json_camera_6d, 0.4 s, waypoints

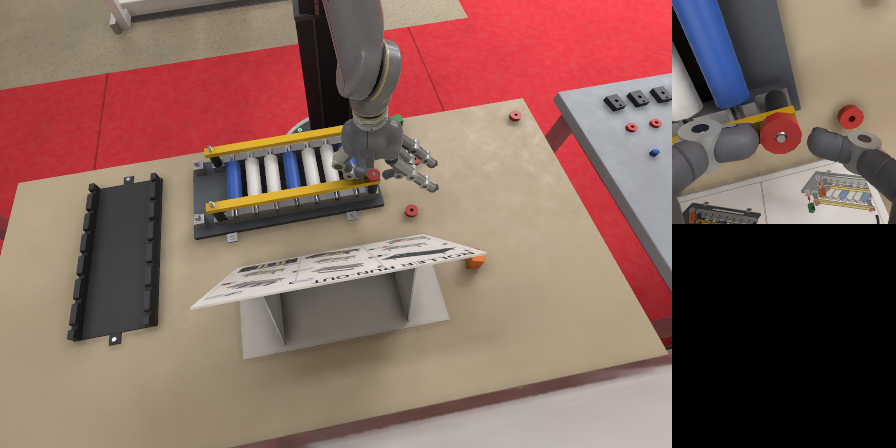R 83 -103 771, 13 45 88, 99 4 -17, 33, tips 0 -30 158, 30 120 161, 0 27 161, -30 120 161. Base. Camera 1594, -3 -44 -90
{"arm": {"position": [0.083, -0.103, 0.771], "rotation": [0.107, -0.893, 0.438, 0.985, 0.036, -0.168], "gripper": 0.033, "thumb": [0.000, -0.030, 0.158], "index": [0.030, 0.120, 0.161], "middle": [0.000, 0.027, 0.161], "ring": [-0.030, 0.120, 0.161]}, "base": [0.000, 0.000, 0.000]}

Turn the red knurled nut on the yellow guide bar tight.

{"arm": {"position": [0.084, -0.105, 0.773], "rotation": [-0.689, -0.643, 0.336, 0.717, -0.672, 0.186], "gripper": 0.033, "thumb": [0.000, -0.030, 0.158], "index": [0.030, 0.125, 0.157], "middle": [0.000, 0.027, 0.160], "ring": [-0.030, 0.125, 0.156]}, "base": [0.000, 0.000, 0.000]}
